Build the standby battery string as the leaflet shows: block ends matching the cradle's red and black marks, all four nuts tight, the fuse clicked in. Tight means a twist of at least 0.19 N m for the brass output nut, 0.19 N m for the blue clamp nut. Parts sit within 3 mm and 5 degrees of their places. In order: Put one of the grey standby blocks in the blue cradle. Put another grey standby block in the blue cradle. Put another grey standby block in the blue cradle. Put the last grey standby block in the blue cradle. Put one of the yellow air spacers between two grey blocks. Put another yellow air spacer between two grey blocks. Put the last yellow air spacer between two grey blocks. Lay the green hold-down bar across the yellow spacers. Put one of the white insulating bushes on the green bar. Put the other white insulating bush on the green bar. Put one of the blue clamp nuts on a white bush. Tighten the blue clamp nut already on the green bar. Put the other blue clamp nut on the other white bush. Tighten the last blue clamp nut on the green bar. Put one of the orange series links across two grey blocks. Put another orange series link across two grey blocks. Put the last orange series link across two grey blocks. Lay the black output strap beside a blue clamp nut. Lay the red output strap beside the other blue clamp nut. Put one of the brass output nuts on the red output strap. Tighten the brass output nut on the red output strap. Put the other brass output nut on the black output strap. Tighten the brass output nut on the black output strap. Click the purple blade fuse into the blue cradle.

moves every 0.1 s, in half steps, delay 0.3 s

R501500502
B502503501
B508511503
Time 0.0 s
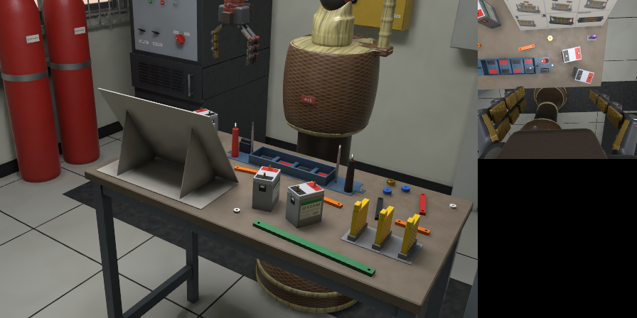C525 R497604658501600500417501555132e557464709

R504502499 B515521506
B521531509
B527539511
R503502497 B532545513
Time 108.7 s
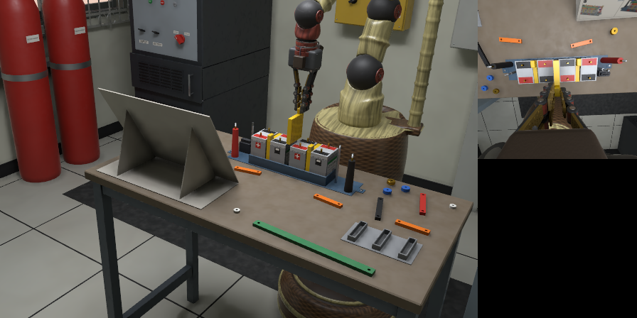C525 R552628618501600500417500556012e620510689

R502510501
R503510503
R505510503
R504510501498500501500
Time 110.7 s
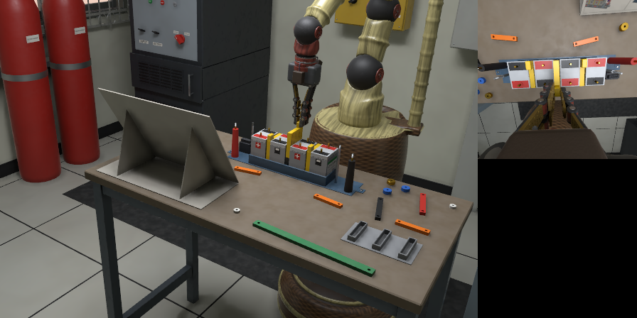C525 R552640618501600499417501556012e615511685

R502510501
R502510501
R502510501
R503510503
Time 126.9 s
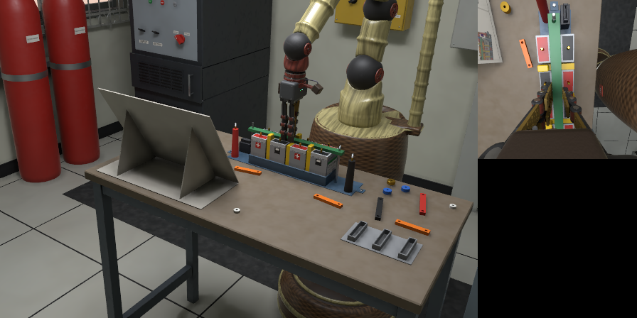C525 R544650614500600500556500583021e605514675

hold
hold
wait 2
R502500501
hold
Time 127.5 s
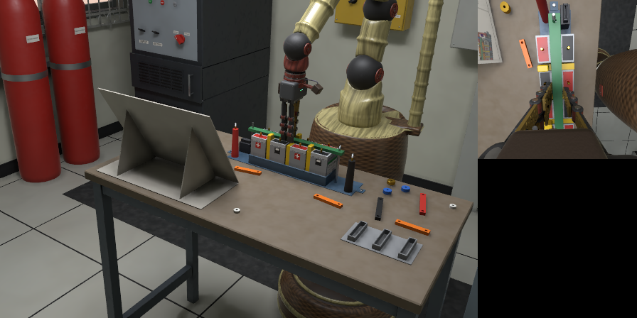C525 R544650614500600500556500583026e605514675

hold
hold
R502488501
R499472496498500501511
R490452480
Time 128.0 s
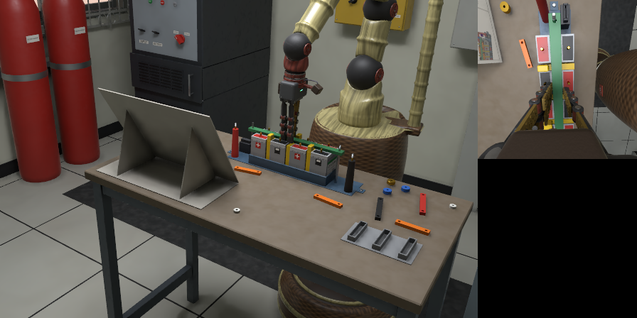C525 R544651614500600500556500583027e605514675

R479442460
R461460432
R448488408
R444514399
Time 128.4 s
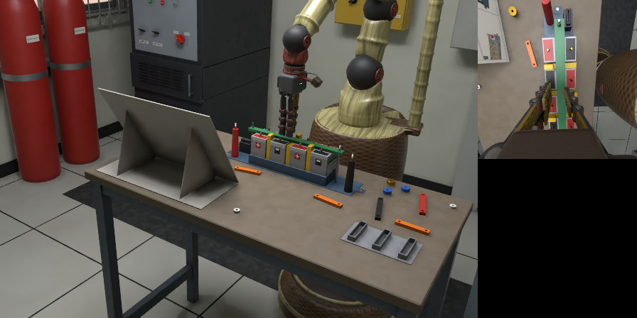C525 R541641610499600499556501583028e606513675

R444526401
R447532403
R449534404
R447536405
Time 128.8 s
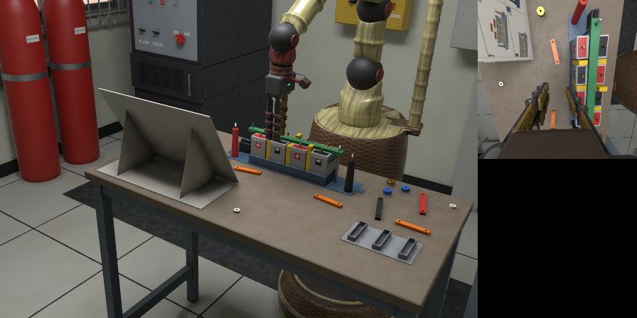C525 R528643589501600500556499583038e592518659

R447538403
R446538401
R447540405
R451550412
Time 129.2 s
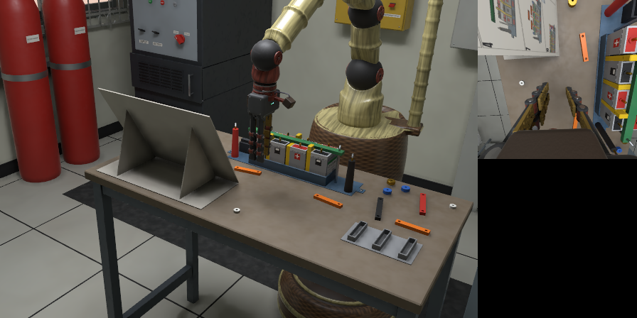C525 R516650567501600501556499583038e579529641

R459560424
R474566449
R487562475
R498546492
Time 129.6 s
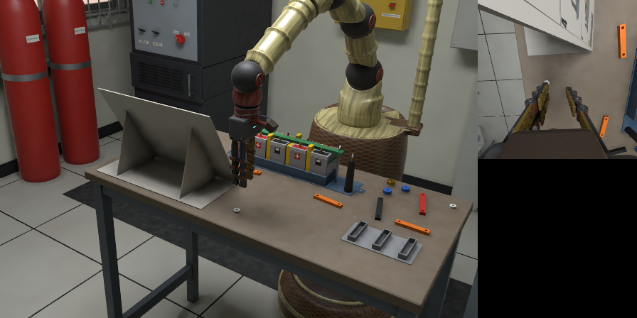C525 R505661548501600501556499583038e568544625

R502528499
R505512503
R503504503
R501500502500502500500
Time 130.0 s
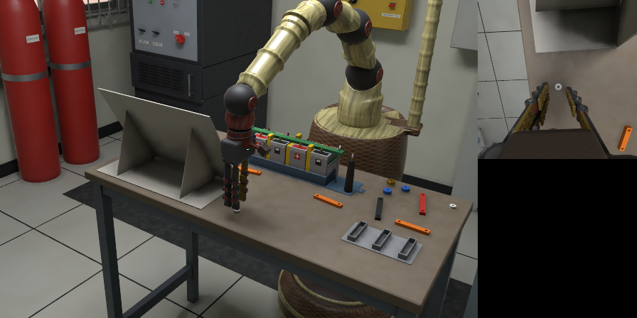C525 R503671544500600500556500583038e565551621

R502500501
hold
hold
hold
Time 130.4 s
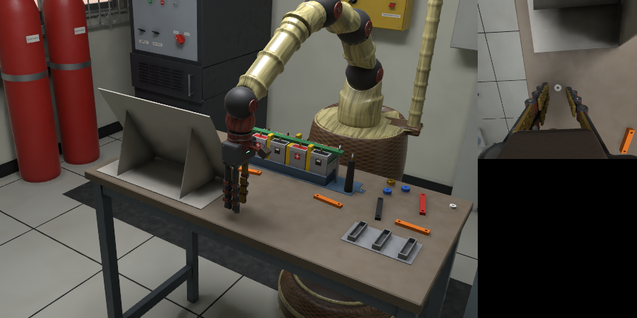C525 R503672544500600500557500582038e564551621

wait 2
R502502506
R500504508
R500508506
R502508501
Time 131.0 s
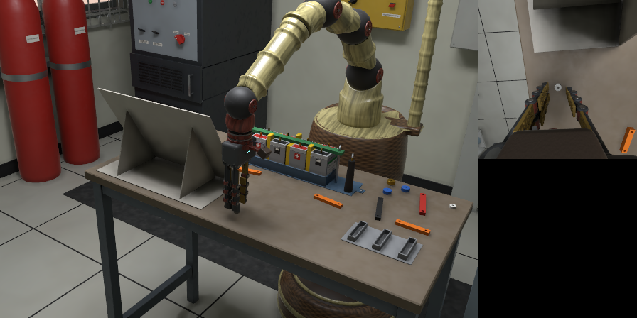C525 R503672544500600500557500582038e564551621

R504510501
R504510501
R503508503
R502506501
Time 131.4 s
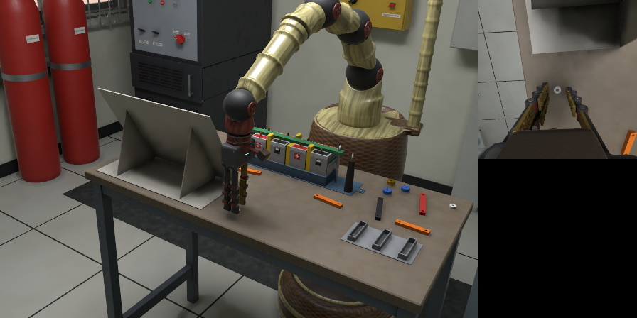C525 R502674545500600500557500582038e564552620

R502506501
R502506501
R502506501
R502506501
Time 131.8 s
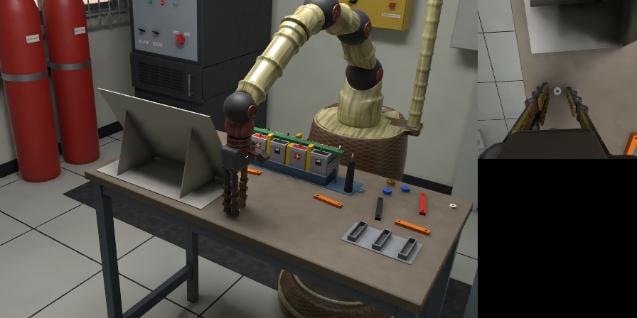C525 R502676545500600500557500582038e564553620

R505506503
R505500503
hold
hold
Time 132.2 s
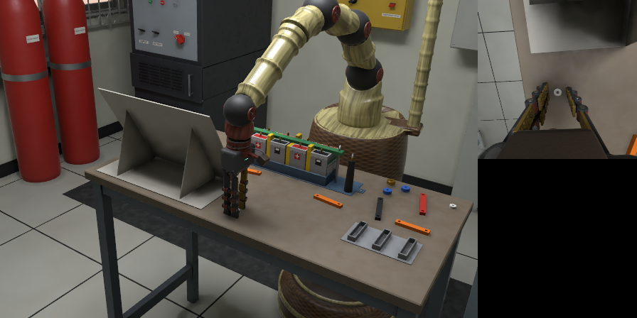C525 R502677545500600500557500582038e563554620

hold
hold
hold
R502498501501500502468
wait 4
